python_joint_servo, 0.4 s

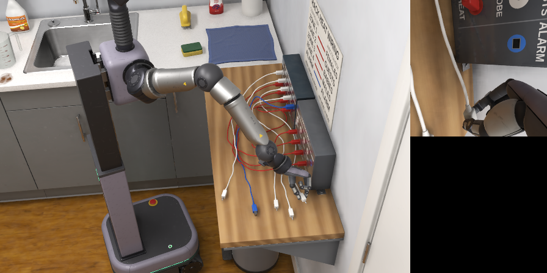R joints 130 40 -38 77 -60 14 10, 443 -647 56, -6 -57 -82, 100 -10 0, 2, tips 12 28 105, 13 49 105, 5 37 56, -8 34 51. Torso joints 846. Base. Camera -174 -1566 1328, 23 70 -68, 93 -35 -5
arm.servo_j([2.264, 0.698, -0.658, 1.337, -1.055, 0.249, 0.182])
arm.gripper.move(0.002)
arm.move_thumb(0.012, 0.028, 0.105)
arm.move_index(0.013, 0.049, 0.105)
arm.move_middle(0.005, 0.037, 0.056)
arm.move_ring(-0.008, 0.034, 0.051)
torso.move(0.846)
base.move(0.000, 0.000, 0.000)

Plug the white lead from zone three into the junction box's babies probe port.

arm.servo_j([2.635, 0.608, -0.805, 1.684, -1.449, 0.470, 0.124])
arm.gripper.move(0.000)
arm.move_thumb(0.016, 0.045, 0.099)
arm.move_index(0.016, 0.034, 0.100)
arm.move_middle(0.005, 0.037, 0.053)
arm.move_ring(-0.008, 0.035, 0.048)
